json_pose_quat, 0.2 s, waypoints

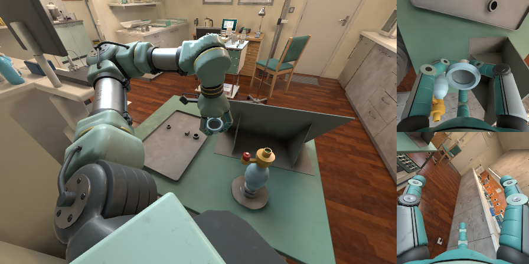R 295 -500 235, 90 43 -7, 42 -83 37, 142, tips 0 -82 147, 71 41 147, -71 41 147. L 371 328 210, 19 3 -98, 43 90 11, 24, tips 0 21 145, 17 -10 145, -17 -10 145. Base. Head 50 42. Camera 77 64 547, 48 57 -67, 77 -64 0
{"right": {"position": [0.295, -0.500, 0.235], "rotation": [0.021, -0.671, -0.293, -0.681], "gripper": 0.142, "thumb": [0.000, -0.082, 0.147], "index": [0.071, 0.041, 0.147], "middle": [-0.071, 0.041, 0.147]}, "left": {"position": [0.371, 0.328, 0.210], "rotation": [0.088, 0.226, 0.969, 0.036], "gripper": 0.024, "thumb": [0.000, 0.021, 0.145], "index": [0.017, -0.010, 0.145], "middle": [-0.017, -0.010, 0.145]}, "base": [0.000, 0.000, 0.000], "head": [0.872, 0.734]}

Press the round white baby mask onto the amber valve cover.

{"right": {"rotation": [0.021, -0.670, -0.293, -0.681]}, "left": {"position": [0.400, 0.274, 0.249], "rotation": [0.082, 0.234, 0.968, 0.032], "gripper": 0.009, "thumb": [0.000, 0.008, 0.139], "index": [0.001, 0.000, 0.135], "middle": [0.001, 0.001, 0.135]}, "head": [0.870, 0.734]}
